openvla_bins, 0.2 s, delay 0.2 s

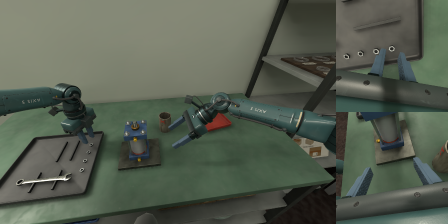R 23 90 551, -76 58 30, -13 -59 79, 85. L -331 107 598, 0 80 60, 30 -57 77, 26. Base. Camera 500, 0 -79 -61

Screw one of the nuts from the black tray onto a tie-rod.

128 128 128 128 128 128 198 128 136 134 128 129 129 51 128 128 128
